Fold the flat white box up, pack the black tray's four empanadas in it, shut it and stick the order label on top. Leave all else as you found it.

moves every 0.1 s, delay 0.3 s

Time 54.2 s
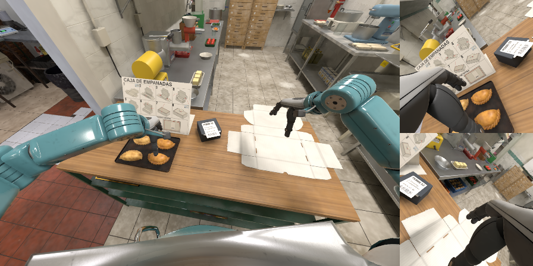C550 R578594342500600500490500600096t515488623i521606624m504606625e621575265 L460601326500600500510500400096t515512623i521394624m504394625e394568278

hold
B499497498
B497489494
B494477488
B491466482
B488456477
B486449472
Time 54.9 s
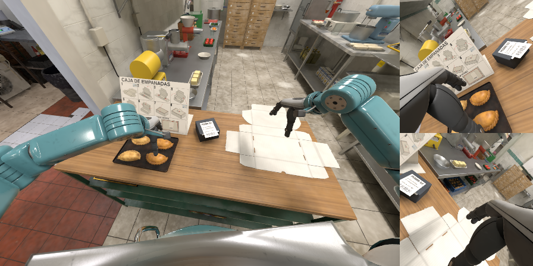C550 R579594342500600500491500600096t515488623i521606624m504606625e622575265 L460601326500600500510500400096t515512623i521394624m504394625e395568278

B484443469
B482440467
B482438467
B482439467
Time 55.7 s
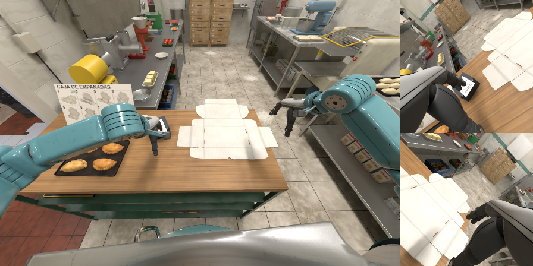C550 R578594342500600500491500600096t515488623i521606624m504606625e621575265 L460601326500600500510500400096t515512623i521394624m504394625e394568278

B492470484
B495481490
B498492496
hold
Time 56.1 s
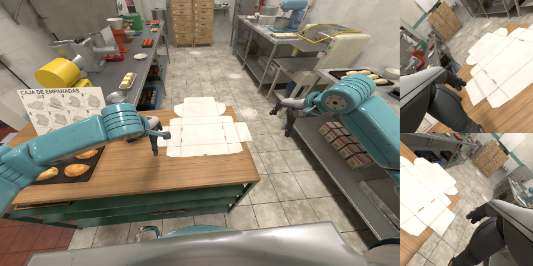C550 R578594342500600500490500600096t515488623i521606624m504606625e620575265 L460601326500600500510500400096t515512623i521394624m504394625e393568278

hold
hold
hold
hold
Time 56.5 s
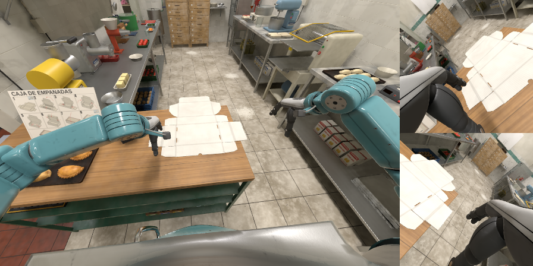C550 R578594342500600500490500600096t515488623i521606624m504606625e622575265 L460601326500600500510500400096t515512623i521394624m504394625e395568278

hold
hold
Lt503498501i500498499
Lt530479502i501490496m500493499
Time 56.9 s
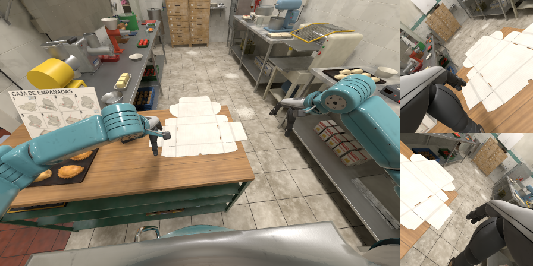C550 R578594342500600500491500600096t515488623i521606624m504606625e621575265 L460601326500600500510500400096t515512623i521394624m504394625e394568278

Lt555449491i503474485m500482496
Lt556421471i505467477m500468489
Lt523410454i505471477m500462480
Lt491429459m500475485
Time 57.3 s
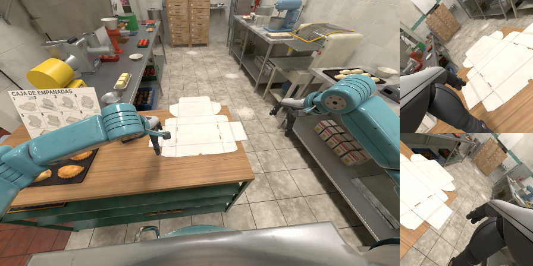C550 R578594342500600500491500600096t515488623i521606624m504606625e621575265 L460601326500600500510500400094t544495625i522386621m504387624e394568278

Li501492491
Lt484484491m500494494
Lt490493497i500499498
Rt504502501i500502499
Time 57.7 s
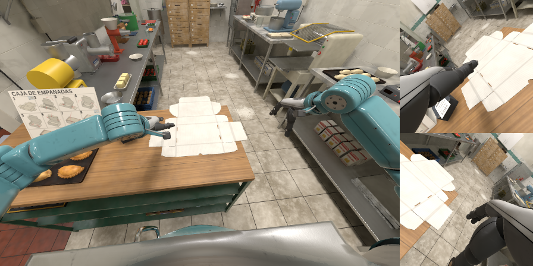C550 R578594342500600500491500600096t515488623i521606624m504606625e621575265 L460601326500600500510500400034t566403578i527358599m504351607e394568278

Rt531521502i501510496m500507499
Rt555551491i503526485m500518496
Rt556579471i505533477m500532489 Lt501500500
Rt522590454i505529477m500537480 Lt501500500
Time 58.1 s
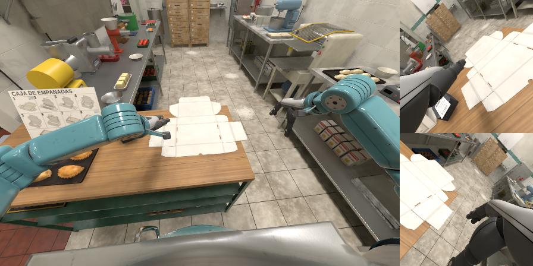C550 R578594342500600500491500600096t523492624i521606624m504608625e621575265 L460601326500600500510500400030t556396574i527357597m504347603e394568278

Rt491571459m500525485
Ri501508491m500512491 Lt501500500
Rt484516491i500503496m500507494 Lt499500500
Rt490506498i500501499
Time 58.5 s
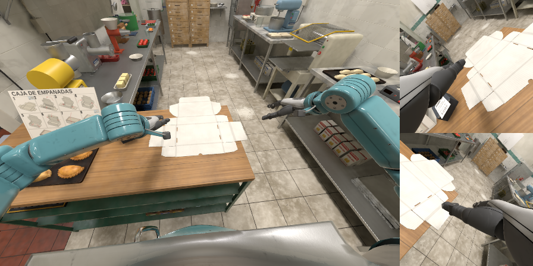C550 R578594342500600500491500600043t574586585i526641601m504647608e621575265 L460601326500600500510500400030t557396574i527357597m504347603e394568278

R496503501500498500500t494503499i500501499 L500502502500501500500t497499500
R489509503499495500500m501502497 L500507505499504500500t499500500
R480517506499492499500t498501500i500501498 L501513510499508500500t499500500
R471526510498488499500t500501499 L502519514498512500500
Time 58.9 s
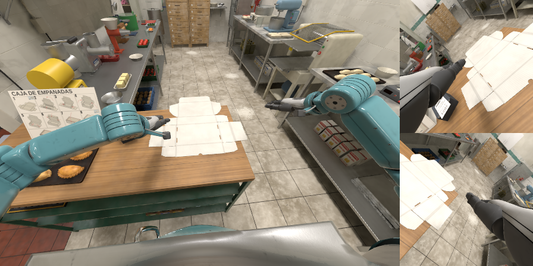C550 R578594342500600500490500599030t557603576i526642599m504654602e621575265 L460601326500600500509500400030t556396574i527357597m504347603e394569278

R464531511497484499500m500501498 L502524518497515501500
R461533512498483499500i500500499m500501498 L502527521497517501500
R461533512498483499500t501500500m500502497 L502528522498519500500
R461533511498483499500i500501499 L502529522498519500500
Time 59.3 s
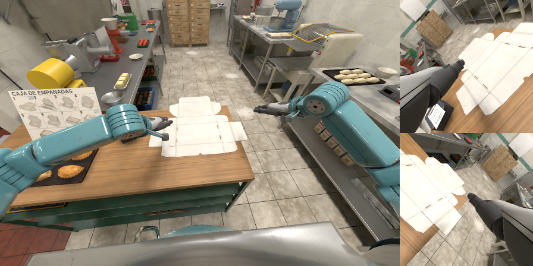C550 R566604346502600496473504596027t556604575i526641601m505652604e614580270 L460609332499600497493496400030t555396574i527357597m504347603e394570277

R461533511498484499500t499500500i501504495m500503496 L503528521497518500500
R462533512498484499500 L503527520497517500500
R466529511498485500500 L502522518498514500500
R474522508498488500500 L501516513499511500500
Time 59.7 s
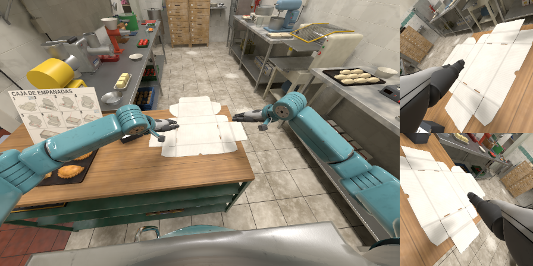C550 R550618350505600494450508586026t556604574i526640601m505651606e603587278 L461621341496600493466492406030t555396574i527357597m504347603e396571278

R483514504499493500500i500503496 L501510508500507500500
R492506502
hold
hold
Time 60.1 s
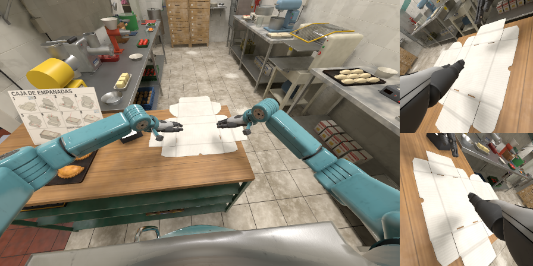C550 R538628354507599492436511576026t555604574i527640601m505651606e594589283 L462628347495599491451489413030t555396574i527357597m504347603e400572280

R501500500500500500500 L500500500
hold
R500502500 L500502500
R500508500e500509500 L500508500e502514498
R500517499e500519500 L500517500e504530496
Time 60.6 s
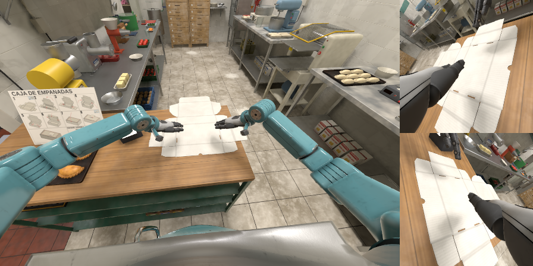C550 R538629354507599492436511576027t555604574i526641601m505651606e593589283 L462629347495599491451490414030t555396574i527357597m504347603e400572280

R500524500e500525500 L500525500e505539495
R500527501e500525500 L500527500e506539495
R500525500e500524500 L500525500e505535497
R500521500e501523501 L500521500500500500500e503531498
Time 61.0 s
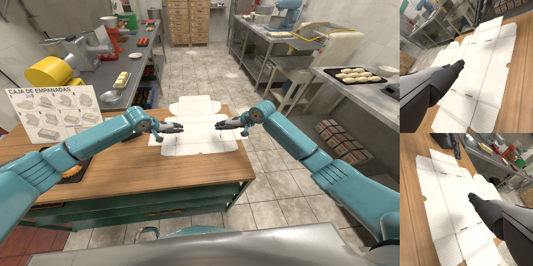C550 R538630353507599492436511576027t555604574i526641601m505651606e593590282 L462630346495599491451490414030t555396574i527357597m504347603e401577278

R500520500e501522502 L500520500e503530499
R500519500e502522502 L501520500e503531498
R500514500e502521503 L500514500e503530499
Re502512502 Le503520499
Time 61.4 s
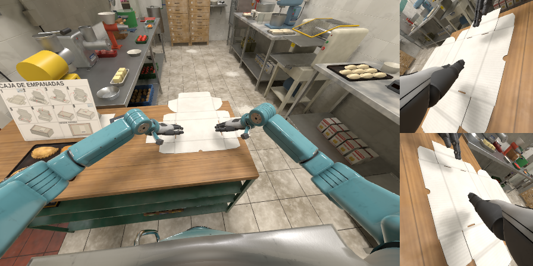C550 R538631351507599492436510576027t555604574i526641601m505651606e593591281 L462631344495599491451490414030t555396574i527357597m504347603e403582275

L500500500
hold
hold
hold
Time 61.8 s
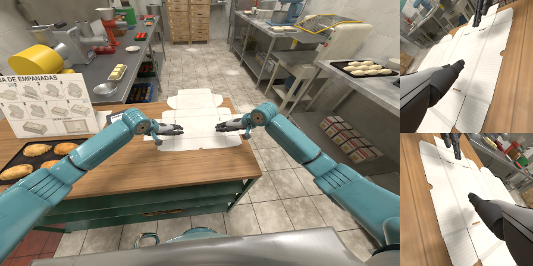C550 R538628349507599492436510576027t555604574i526641601m505651606e594591280 L462628342495599491451490414030t555396574i527357597m504347603e404585273

R500510500 L500510500
R500519500 L500519500
R500525500 L500525500
R500525500 L500525501
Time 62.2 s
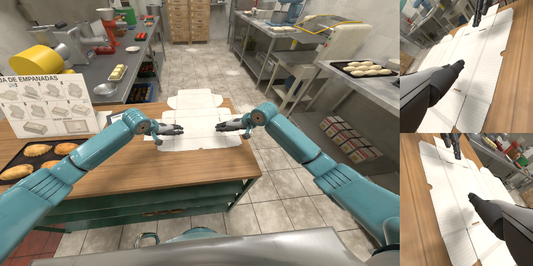C550 R538630350507599492436510576027t555604574i526641600m505651606e594591280 L462630343495599491451490414030t555396574i527357597m504347603e404585273

R500521500 L500521500
R500515500 L499515500
R500513499 L499512500m500499499
R500515499 L500513500m500499499
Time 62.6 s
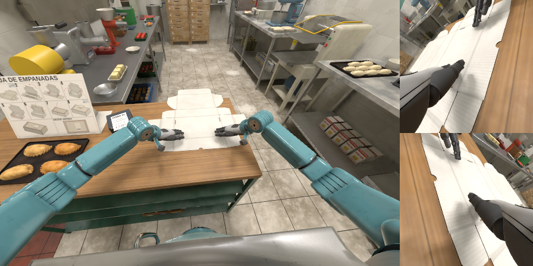C550 R538639350506599492436510576027t555604574i526641600m505651605e593594278 L462640343495599491451489414030t555396574i527357597m504347602e406588271

R500513500m500501498 L500511500
Rm500501499 L500508501
Ri501503496m500500499 Lm502503504
Lm502504505
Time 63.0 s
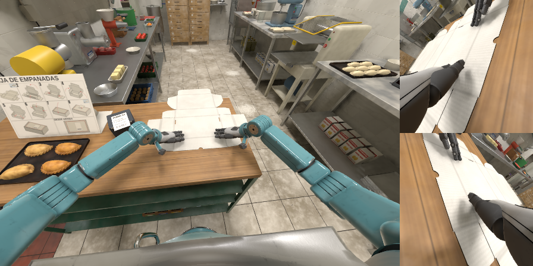C550 R538642351504600496436506576029t555604574i526641600m504655601e593595277 L462643344496600494451493413032t555396574i526356596m503342596e406590270

R500507499i501502496 L499506499i500501501m502505505
R499506492i501502496m501497502 L499504492m502505506
R499505483i501502496m501498501 L498503483m502506507
R498504473i501502496m502497502 L498503473m502507507
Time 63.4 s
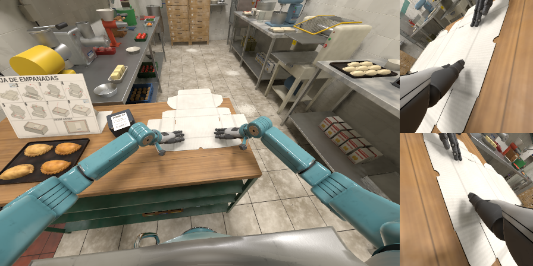C550 R538642350504600496436506576030t555604574i526642599m504656599e593595276 L462643343497600494451493413033t555396574i527356596m504342596e406590270

R498505466i501502495m503497502 L497503467i501501502m502508508
R499505464m503497501 L497504465i501502502m502508508
R499505465i501499498m503498500 L497504466m502508510
R498504466i501500498m503497501 L497505466i500501502m502509510
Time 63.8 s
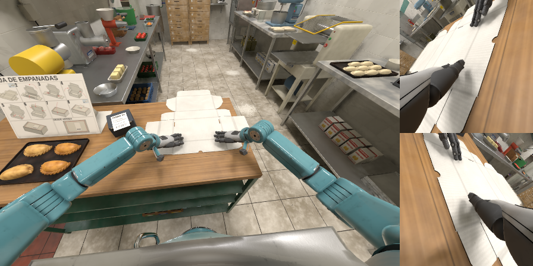C550 R537642341505600495436507577032t555604574i526644597m503657597e597596270 L462642334496600494451493413032t555396574i527356596m504343596e402591264

R498503466i500500502m503495504 L497505465i500501502m501509511
R498502466m503495506 L496505465
R498502467i499499503m503494508 L496505465i500501501
R498503469m502494508 L497505467m502509511
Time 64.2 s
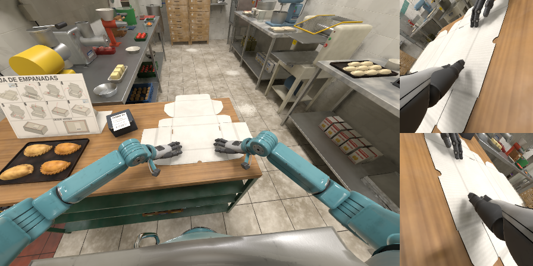C550 R537643327505600494436508577032t555604574i527645593m504658593e601598262 L461642321496600494451493413031t555396574i527356597m504344598e396592255

R499501472i500497503m502494509 L497503471i500500499m502510511
R500491482m502493509 L498494481m502511512
R502481493498499498500i500498503m501493509 L497483491496501502500i500499498m502512512
R509475500499496496500i500500501m500494507 L490477497496505505500i499500500
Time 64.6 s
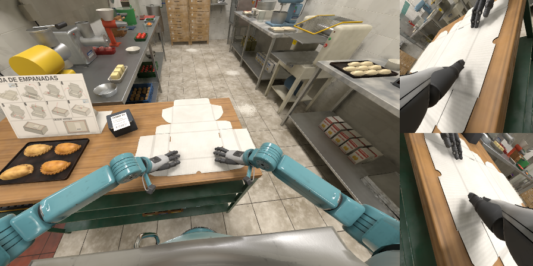C550 R536642315505600494436508576031t555604574i527644595m505657596e605598254 L460642308497600495451494413030t555396574i527358599m504345600e391592247

R518475502500491492500i500501500m498498503 L481476499497509508500i500497496m499500501
R532480502500484487500m498501500 L468479498498515513500m498493493
R543484503501479483500i500500499 L457483496499521517500m498492492
R549486504502477481500m499503498 L452486495499523519500
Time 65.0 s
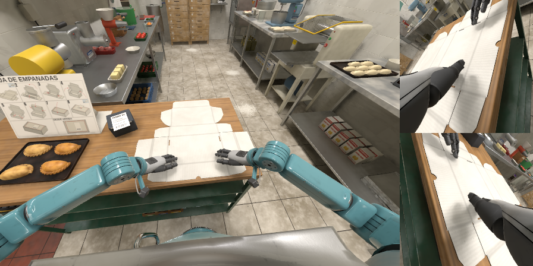C550 R540633313512599494432512572027t555604574i527643597m506649605e609593257 L456634305490599491446487417024t555396574i526360602m506355611e387587249

R550487503502477481500m500503498 L451487495499523519500m500497496
R550488503502477481500i500499500 L451488495498523519500
R549488503502478481500i500499500 L452488494498523519500m500499499
R542490502501481484500i500503496 L459490495499519516500
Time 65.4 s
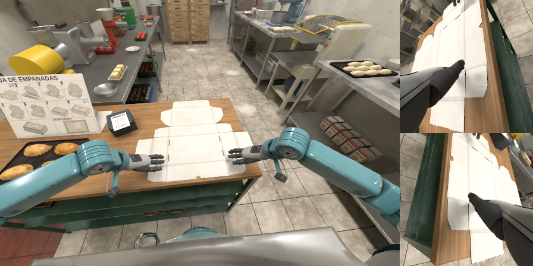C550 R560627315537593505418531548028t555604574i527641600m504653603e620579260 L435627304463593498428470438028t555396574i526360601m504348603e378574248

R531492502501485488500 L468492496500515512500
R517495501501492493500 L482496498499508507500
R506498500 L494499500499503503500
hold
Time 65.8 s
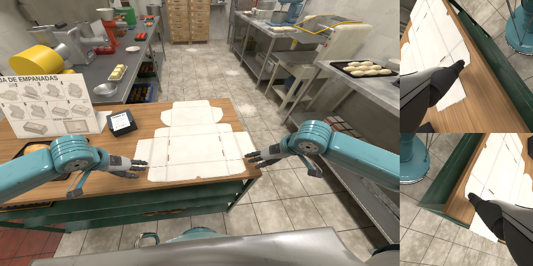C550 R579622317554582520416549525028t555604574i526640601m504654602e627567258 L417622302444582510422452460028t555396574i526360601m504347602e372564243

hold
Ri500499500
Ri500503496
hold
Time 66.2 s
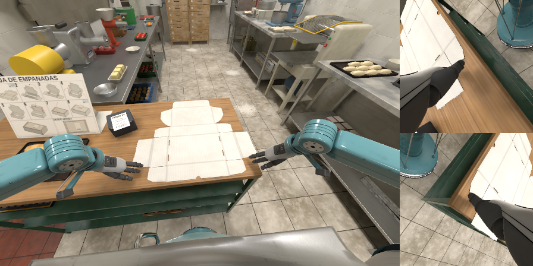C550 R580621317555580522417551524028t555604574i526641601m504654602e628565258 L416621302442581511422449463028t555396574i526360601m504347602e371564243

R499501501
hold
hold
Ri500499500
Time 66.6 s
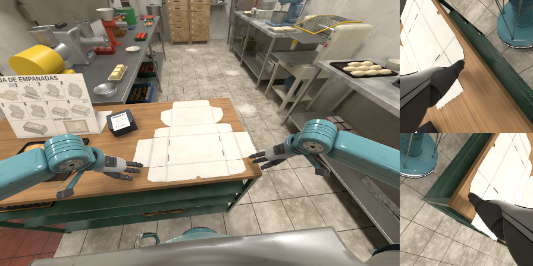C550 R580621317555580522417551524028t555604574i526641601m504654602e628566258 L416621302442581511423449462028t555396574i526360601m504347602e371564243

Ri501503496
R500504499 L501504499
R498511499500499500500 L502510497500499500500
R497516500 L502516496
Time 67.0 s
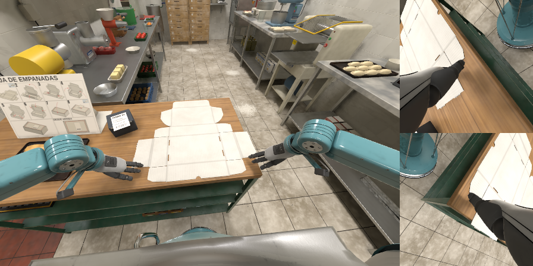C550 R580621317555580522417551524027t555604574i526639602m504654602e628566258 L416622302442581511423449462028t555396574i526360601m504347602e371564243

R497518500500499500500i500499500 L502518496
R496516500i500503496 L504516496
R494512499i500503496 L506511497500499500500
R492506499 L508506500
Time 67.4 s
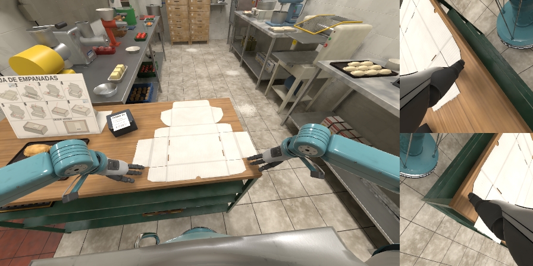C550 R579627317555580522417551523028t555604574i527640601m504654602e627569258 L416627301442580511423449462028t555396574i526360601m504347602e372566242

R490502499m500497503 L510503501
R491499499i501504495 L510499501
R493494499 L507494500i500497495
R494489499i500499500m502501498 L506488501m502498497
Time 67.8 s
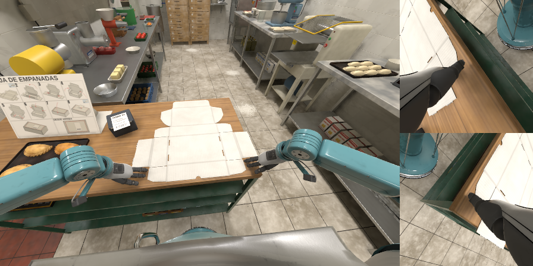C550 R576630317555581523417550523027t555604574i526640601m503653603e625572258 L420630300442581511423450460028t555396574i526360601m503347602e374569244

R493483499i500504495m502503496 L507483500500501500500m503496496
R492481499i500505493m502504495 L508481500
R491481499i500507491m502506493 L510481501i500501500
R495486500i500503495 L505486501m502495494
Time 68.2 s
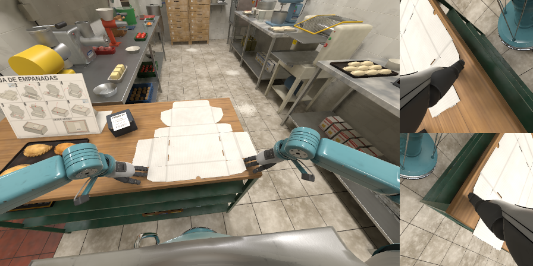C550 R574626316555580522417551523024t555604574i526638603m504647608e624573260 L422626300441580510424449461026t555396574i526359600m503351607e374570246

R505494501i500499500m502508491 L495494499m502494492
R513500501i500499500m501509490 L487500498i501495494m501494492
R517502501i500499500m500506493 L483502498m500494493
R515502501i501504495m499501500 L485502499m499499499
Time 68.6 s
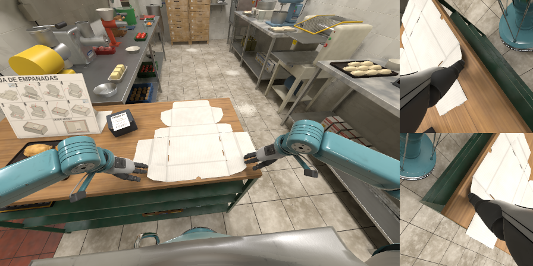C550 R573621316555580522417551523027t555604574i526641600m505650604e624572261 L423621300441580510423449461026t555396574i526362604m505349605e374568247

Rm499499503 Lm499501502
Rm499498504
hold
hold
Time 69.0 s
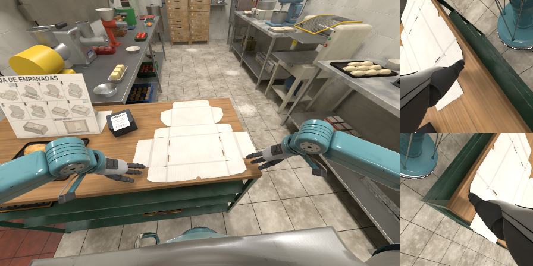C550 R578621317555580522417550523028t555604574i526640602m505655600e627567258 L417621300442580511423449461029t555396574i526359601m505345600e371565243

R500507500 L500507499
R501515500 L500515499
R501519500500499500500 L500519499
R500518500 L500517499e501503500
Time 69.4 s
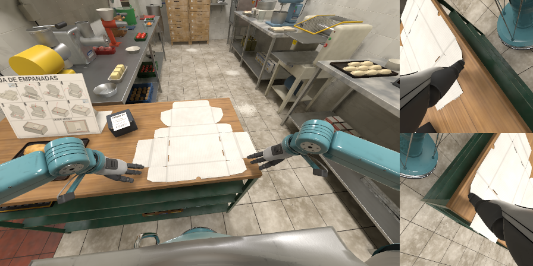C550 R578622317555580522417551523028t555604574i526640601m504654602e627567258 L417622300442580511423449461029t555396574i526359600m505347602e372565242

R497513499 L503513499
R494508499 L506508500
R491504499 L509504500
R491501499i500503496m501497503 L510501500
